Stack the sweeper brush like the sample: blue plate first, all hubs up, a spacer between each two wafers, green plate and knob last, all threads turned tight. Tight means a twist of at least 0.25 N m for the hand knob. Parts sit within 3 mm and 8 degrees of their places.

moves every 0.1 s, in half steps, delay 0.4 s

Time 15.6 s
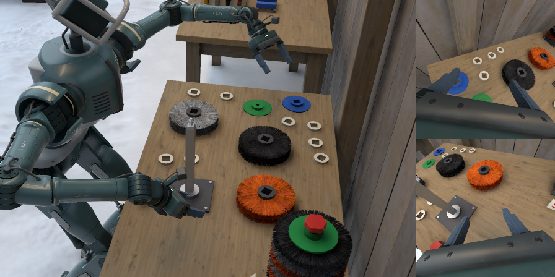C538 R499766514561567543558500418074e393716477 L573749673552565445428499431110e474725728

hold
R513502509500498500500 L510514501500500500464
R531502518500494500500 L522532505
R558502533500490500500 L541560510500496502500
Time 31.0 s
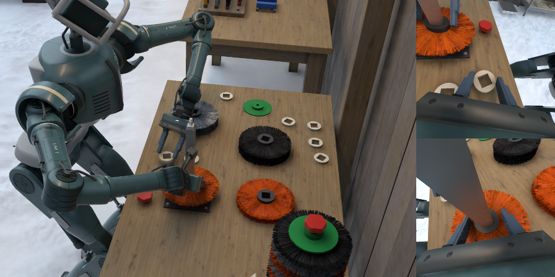C538 R497783557524567570595500467072e423722481 L477788594470567432409500541048e502724700

R493454420 L526404472500458502500e497458490
R500446406 L528402472500456502500e497450480
R506444401e463486492 L530400472500454500500
R510448401e480482497 L534398470502452500500
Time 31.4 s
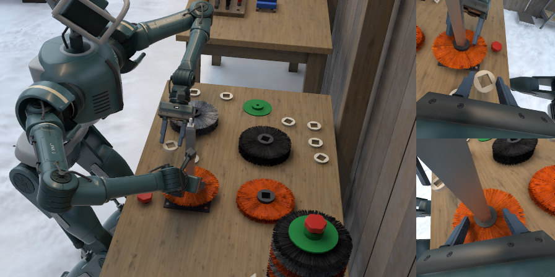C538 R496780552524567570595500467074e420722480 L481771588487567427402500517048e501713699

R514452399 L534396470500450502500
R514464399500500500500 L534400468500450502500
R514472401 L536398466500448500500
R509488423 L532404458502448500500e475414421
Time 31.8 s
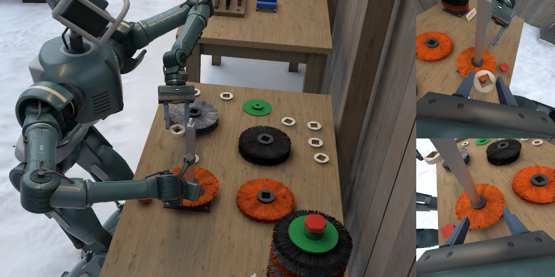C538 R496769532524567570594500467074e411720478 L487750582511567426401500485048e501702695

R507498448 L527412446500448500500e469414408
R502502474 L518432431500454500500e467428390
R502502492 L507456421500462500500e469450386
L498480432500476500500e474470407
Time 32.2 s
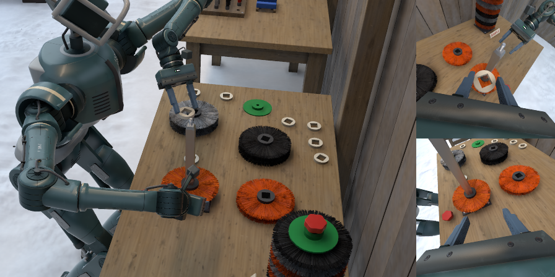C538 R498762511524567570594500467074e410718478 L495728575537567435413500451048e499687684

L493496452500490500500
L497502478
L500502494
hold
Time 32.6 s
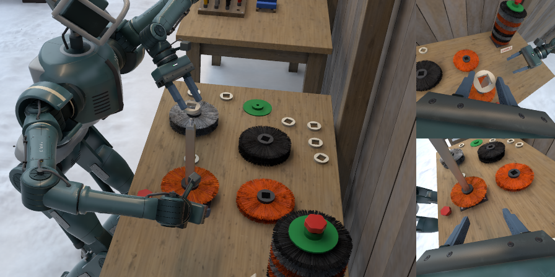C538 R499762507524567570595500467074e412718478 L498715561554567450433500426048e492672662

hold
hold
L504514496500498500500
L506530494
L506546494500500500500
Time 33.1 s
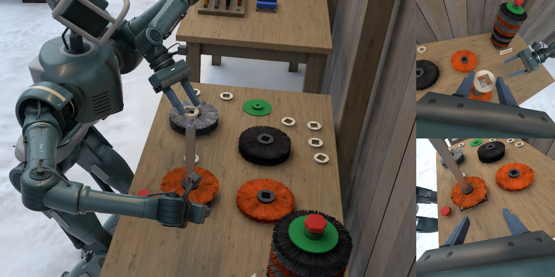C538 R499762507524567570594500467074e412718478 L497715557556567451434500425048e490671654

L504554496
L502558498
L500566498
L500582500e515522477
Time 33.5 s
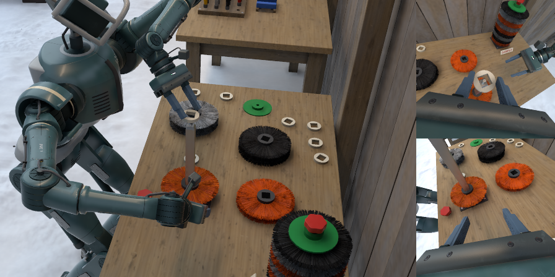C538 R499762507524567570594500467074e412718478 L498719556556567452435500424048e491672653

L500598500e516530469
L500606500e520540465
L498610500e524550463
L498610500e522556459
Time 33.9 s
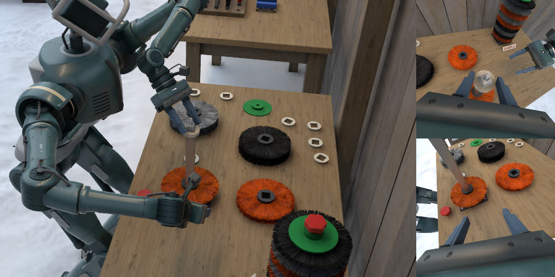C538 R499762507524567570594500467074e412718478 L498732555556567451434500424048e494676650

L500608500e522562461
L500600500e518562465
L498588500e514556469
L498564500e509542477
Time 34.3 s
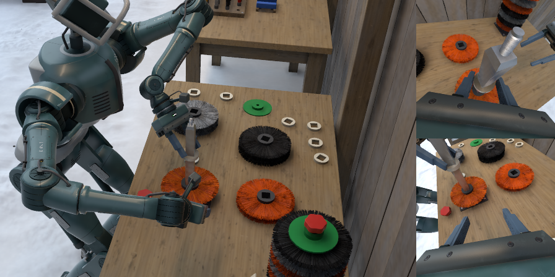C538 R499762507524567570594500467074e412718478 L498755555556567451434500425048e498684643

L498540500e505528486
L498518500500500502500e504512498
hold
hold
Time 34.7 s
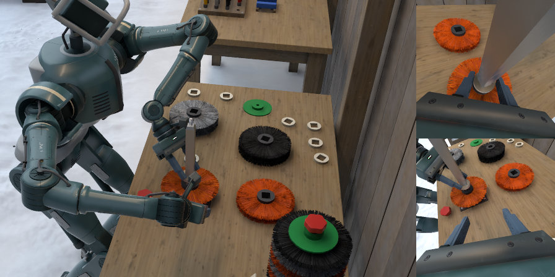C538 R499762507524567570594500467074e412718478 L498775555556567451434500425048e502696635

hold
L500502500500500500526
hold
L500500500
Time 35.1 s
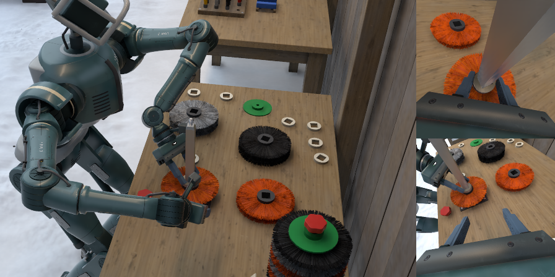C538 R499762507524567570594500467074e412718478 L498778555556567451434500425048e502700633

hold
hold
hold
hold
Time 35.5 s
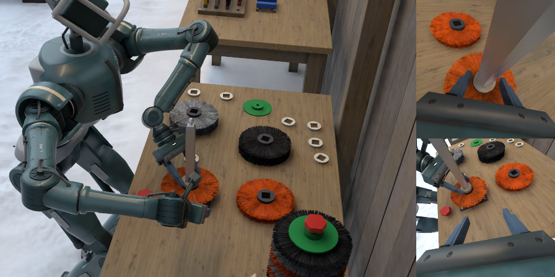C538 R499762507524567570594500467074e412718478 L498779555556567451434500425067e502700633

hold
L494496506500498500500
L485492517500494500500
L472484538500488500500
L460472564500482500500e492476504
L473466586500474500500e495468518
L504466598502468500500e500470538
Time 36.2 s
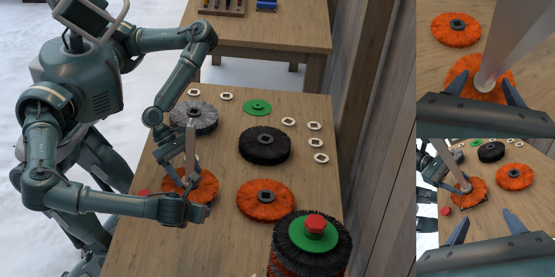C538 R499762507524567570594500467074e412718478 L498778556556567451435500424074e502700633

L542472596502464500500e510476562
L571478586502466500500e513482577
L592486571500468500500e513490583
L600494560500472500500e511498578
